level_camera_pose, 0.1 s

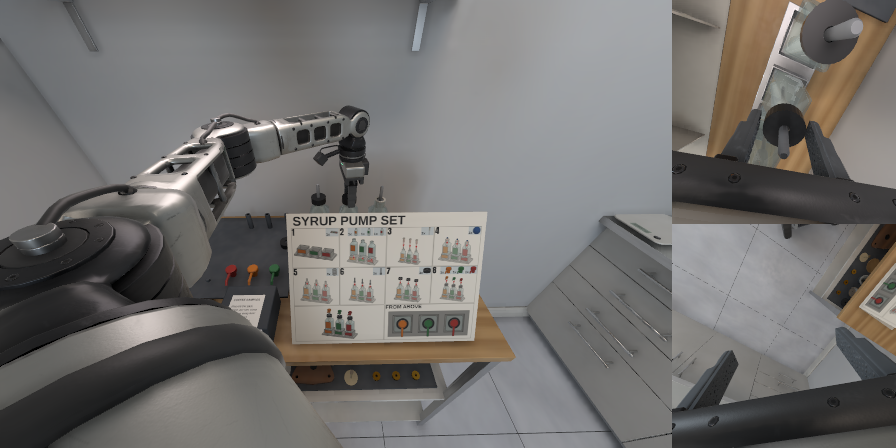R 434 112 -48, 0 100 0, -71 0 70, 110. L 40 357 553, 0 100 1, -13 -1 99, 50. Base. Head 44 40. Camera 544, 0 64 77, 100 0 0
R609528238500600500429500570110 L510589388500600501487499599050 B500500500 E500500

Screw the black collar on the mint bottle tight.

R608528238 L510589388500600500444499583050 E499500
